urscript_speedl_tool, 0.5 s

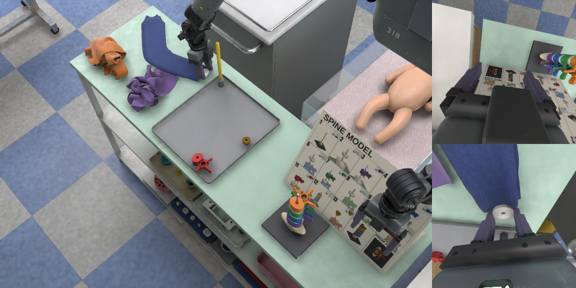R -141 1483 1217, 11 98 -15, 52 8 85, 42. L 319 1272 474, -21 96 -20, -68 0 73, 94. Base. Camera 1504, -6 85 52, 100 7 0

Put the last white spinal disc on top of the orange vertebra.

speedl(in_tool([-0.021, -0.015, -0.035, 0.00, 0.00, 0.00]), a=5) # right
rq_move(183) # right
speedl(in_tool([0.000, 0.000, 0.000, 0.00, 0.00, 0.00]), a=5) # left
rq_move(0) # left
set_base([0.000, 0.000, 0.000])
